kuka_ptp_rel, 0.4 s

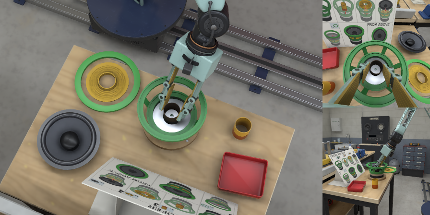R joints -45 41 108 -68 28 -63, 731 488 119, 53 -10 -84, -19 -98 0, 51. Torso joints 147. Camera 1277 687 1661, -32 -14 -94, -39 92 0

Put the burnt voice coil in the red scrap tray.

PTP_REL {A1 0.23, A2 -3.77, A3 -1.16, A4 7.94, A5 1.25, A6 -10.74}
GRIP(41.5)
